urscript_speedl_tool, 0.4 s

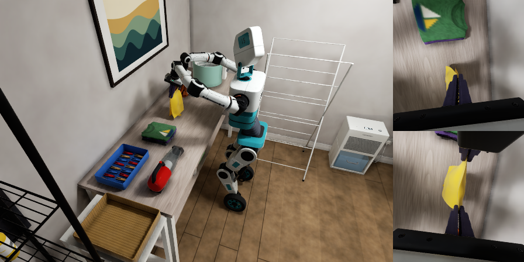R -146 887 1661, -25 97 8, -90 -26 34, 4. L -195 885 1529, -24 97 11, -91 -26 33, 3. Base. Camera 1111, 0 62 78, 100 0 0

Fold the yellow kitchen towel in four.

speedl(in_tool([-0.001, -0.005, 0.012, 0.00, 0.00, 0.00]), a=5) # right
rq_move(255) # right
speedl(in_tool([0.000, -0.003, 0.012, 0.00, 0.00, 0.00]), a=5) # left
rq_move(243) # left
set_base([0.000, 0.000, 0.000])
